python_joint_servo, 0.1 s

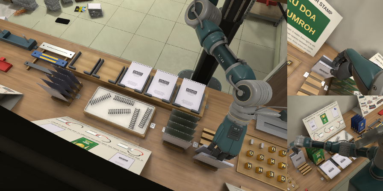R joints 56 -3 -50 50 15 -67 42, 705 76 192, -4 0 -100, 100 1 -4, 14, tips 15 33 124, 21 61 125, 4 61 125, -12 63 121, -28 64 109. Torso joints 866. Base. Camera 949 -110 817, -46 -18 -87, -38 93 1
arm.servo_j([0.973, -0.059, -0.867, 0.877, 0.265, -1.168, 0.731])
arm.gripper.move(0.014)
arm.move_thumb(0.015, 0.033, 0.124)
arm.move_index(0.021, 0.061, 0.125)
arm.move_middle(0.004, 0.061, 0.125)
arm.move_ring(-0.012, 0.063, 0.121)
arm.move_little(-0.028, 0.064, 0.109)
torso.move(0.866)
base.move(0.000, 0.000, 0.000)

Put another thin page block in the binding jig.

arm.servo_j([0.970, -0.062, -0.869, 0.868, 0.261, -1.158, 0.732])
arm.move_thumb(0.015, 0.032, 0.124)
arm.move_middle(0.004, 0.062, 0.126)
arm.move_ring(-0.012, 0.062, 0.121)
arm.move_little(-0.028, 0.063, 0.109)
